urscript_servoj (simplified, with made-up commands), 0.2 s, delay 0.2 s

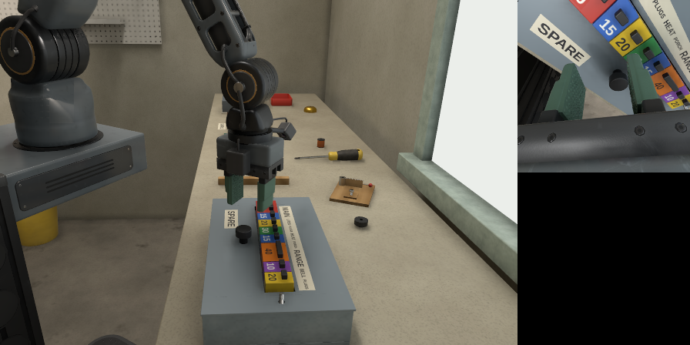R joints 79 33 118 0 29 -82, 132 -389 120, 0 0 -100, 5 -100 0, 46. Torso joints 577. Base. Camera -383 -715 404, 80 48 -37, 52 -86 1
servoj([1.3848, 0.5737, 2.0591, -0.0084, 0.5066, -1.4313])
rq_move(130)
set_torso([0.577])
set_base([0.000, 0.000, 0.0000])

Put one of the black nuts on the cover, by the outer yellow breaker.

servoj([1.2725, 0.5704, 2.0689, -0.0009, 0.5027, -0.7648])
set_base([0.000, 0.000, 0.0001])
